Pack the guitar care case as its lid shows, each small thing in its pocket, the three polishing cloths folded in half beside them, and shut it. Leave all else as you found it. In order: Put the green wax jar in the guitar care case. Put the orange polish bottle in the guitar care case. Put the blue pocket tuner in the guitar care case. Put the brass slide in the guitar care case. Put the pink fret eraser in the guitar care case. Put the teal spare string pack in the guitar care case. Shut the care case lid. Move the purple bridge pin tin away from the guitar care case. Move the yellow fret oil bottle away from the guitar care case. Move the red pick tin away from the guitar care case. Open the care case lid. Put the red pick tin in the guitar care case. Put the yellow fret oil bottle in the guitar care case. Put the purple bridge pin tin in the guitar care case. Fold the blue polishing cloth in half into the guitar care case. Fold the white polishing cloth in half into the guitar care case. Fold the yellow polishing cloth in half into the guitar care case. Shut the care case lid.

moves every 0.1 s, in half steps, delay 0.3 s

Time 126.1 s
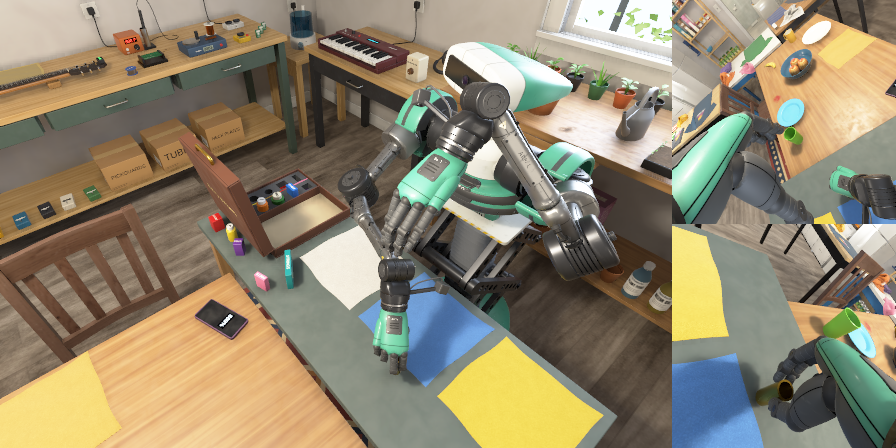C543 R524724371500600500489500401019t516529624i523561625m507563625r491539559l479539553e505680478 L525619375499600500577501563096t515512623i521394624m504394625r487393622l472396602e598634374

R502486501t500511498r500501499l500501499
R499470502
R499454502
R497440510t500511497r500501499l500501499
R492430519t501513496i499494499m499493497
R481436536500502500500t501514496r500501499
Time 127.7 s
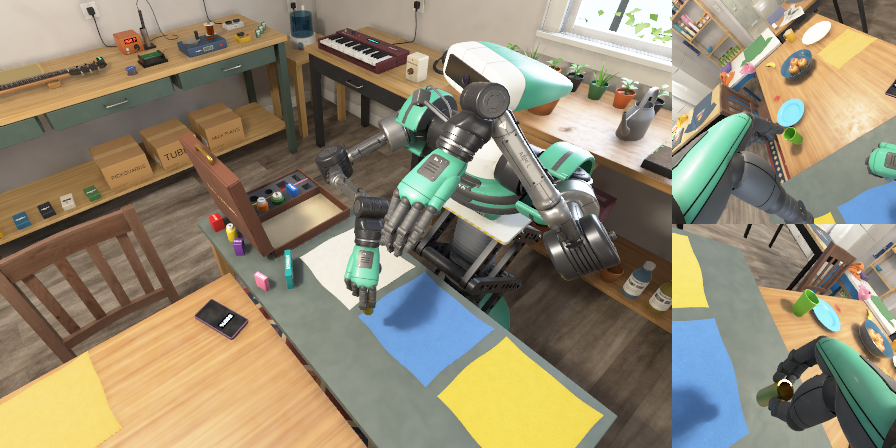C543 R508703402500600499480499402018t516529624i523561625m506563625r490543556l478542551e487676505 L525619375499600500577501563096t515512623i521394624m504394625r487393622l472396602e598634374

R455494592500508500500e495486599
R453494591500508500500e501480601
R452494592503508500500e508478599
R453494591503508500500e516474598
R453494591501508498500
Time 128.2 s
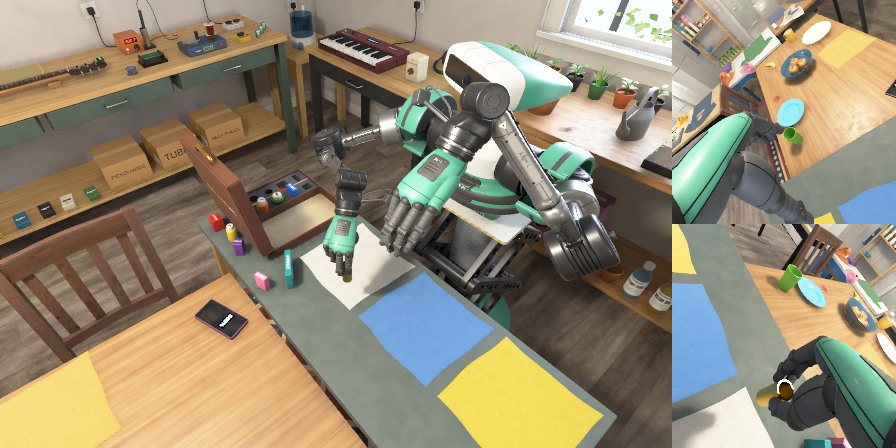C543 R496701426500600499474499404018t516529624i523561625m506563625r490543556l478542551e484675530 L525619375499600500577501563096t515512623i521394624m504394625r487393622l472396602e598634374

R453492591500506500500t500513496i499493498
R453496591501506498500
R450496588501508498500
R448498587500508500500
R448498587502508501500
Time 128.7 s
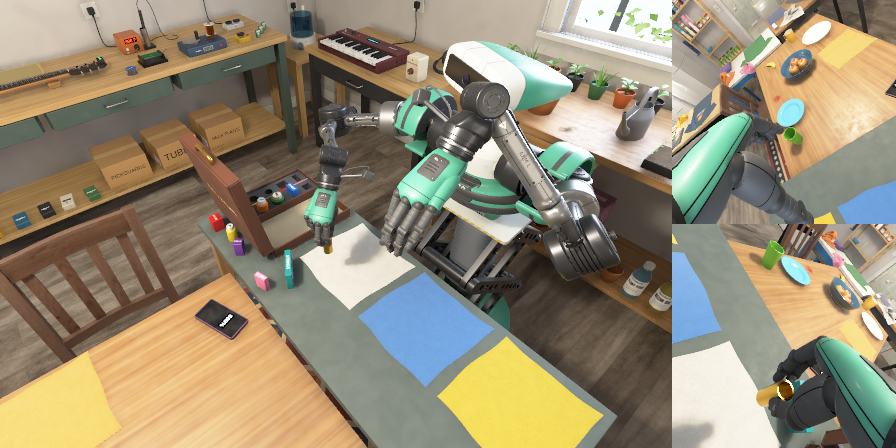C543 R481699453500600499466499406018t515529624i523561625m506563625r490543556l478542551e491665562 L525619375499600500577501563096t515512623i521394624m504394625r487393622l472396602e598634374

R447500585503508500500
R445500584501508498500
R445500584500508500500
R447500585500508500500
R447500585500508500500e541472528
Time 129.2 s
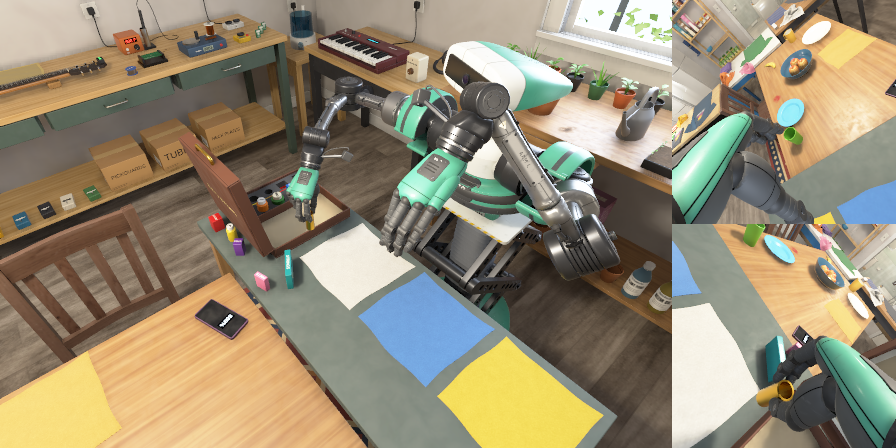C543 R467699477501600500459500409018t515529624i523561625m506563625r490543556l478542551e504652580 L525619375499600500577501563096t515512623i521394624m504394625r487393622l472396602e598634374

R444500586500508500500
R444500586503508500500
R447500585503508500500
R448502584500508500500
R445500584500508500500
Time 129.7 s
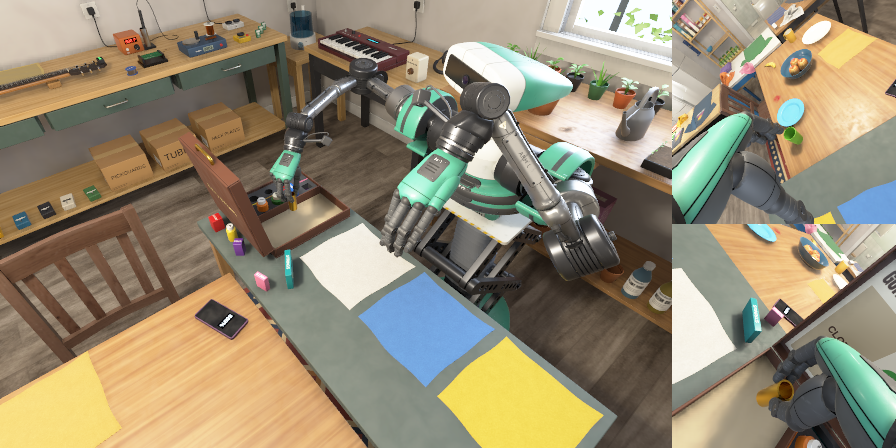C543 R453699497501600499453500412018t515529624i523561625m506563625r490543556l478542551e514645587 L525619375499600500577501563096t515512623i521394624m504394625r487393622l472396602e598634374

R445500584500508500500
R446504583500508500500
R449506580502508501500
R456518570502506501500
R465534556500504500500
